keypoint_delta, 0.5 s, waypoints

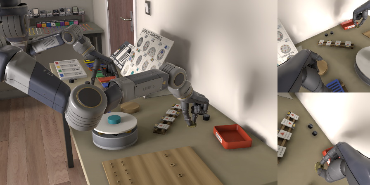R 176 510 1034, 7 100 4, 72 -8 69, 4, tips 15 32 124, 16 58 126, 6 44 66, -9 41 59, -21 40 54. L -142 444 1269, 9 94 -33, -96 0 -26, 71, tips 15 12 123, 15 -103 125, 6 -44 75, -10 -41 66, -21 -40 59. Base. Camera 596, -1 36 93, 100 2 0

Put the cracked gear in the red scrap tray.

R535503481531498515531494498t500507498i501493498m500500500r500500500l500500500 L500500500495500499504500501t501499500i500498499m500500500r500500499l500500500 B500500500
